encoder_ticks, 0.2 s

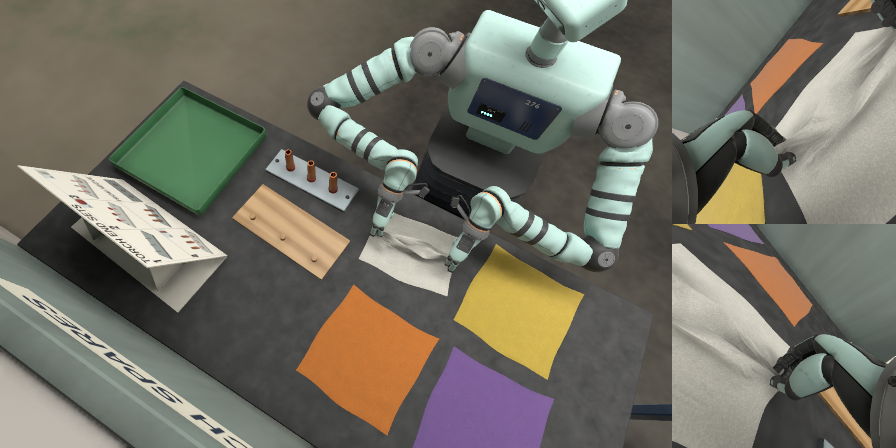R joints 41 55 -56 131 55 -104 111, 409 -168 29, 1 0 -100, 100 -3 1, 0, tips 14 34 103, 20 47 104, 4 46 105. L joints 47 30 -62 122 57 -123 121, 400 39 27, 2 0 -100, -100 2 -2, 0, tips 11 -35 102, 14 -47 104, 3 -47 103. Torso joints 278. Base. Camera 874 -79 1028, -38 -19 -91, -47 88 2
2514,2671,1406,3541,2670,862,3306,0,14,34,103,20,47,104,4,46,105,2583,2387,1345,3435,2697,644,3424,0,11,-35,102,14,-47,104,3,-47,103,278,0,0,2048

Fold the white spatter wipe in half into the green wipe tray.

2526,2675,1417,3552,2700,841,3315,0,16,55,93,17,33,98,4,38,100,2588,2383,1363,3447,2728,609,3435,0,16,-54,93,17,-30,97,4,-43,102,278,0,0,2048
